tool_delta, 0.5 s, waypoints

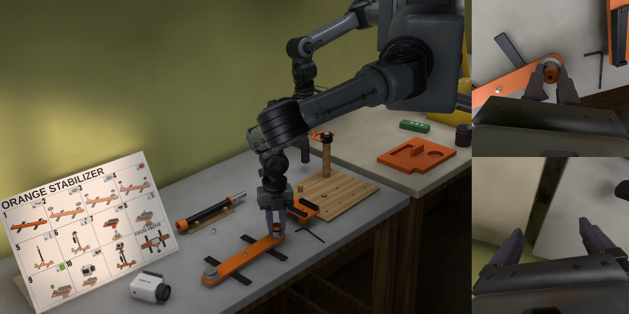R 190 945 2053, 0 100 0, -30 0 -96, 94. L 54 998 1503, 0 100 0, 99 0 13, 25. Base. Camera 1049, -3 46 89, 100 6 0

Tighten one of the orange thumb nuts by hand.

R500500500 L500500500500500624475 B500500500
